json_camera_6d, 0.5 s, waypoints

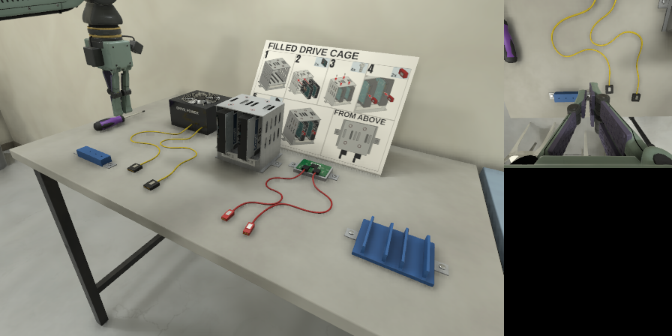R -317 -147 675, -5 86 51, 86 30 -42, 4. Base. Camera 368, 4 -86 -51
{"arm": {"position": [-0.317, -0.147, 0.675], "rotation": [0.515, -0.417, 0.749, 0.856, 0.300, -0.422], "gripper": 0.004}, "base": [0.000, 0.000, 0.000]}

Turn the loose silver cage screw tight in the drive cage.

{"arm": {"position": [-0.194, -0.186, 0.660], "rotation": [-0.334, -0.494, 0.803, 0.942, -0.135, 0.308], "gripper": 0.002}, "base": [0.000, 0.000, 0.000]}
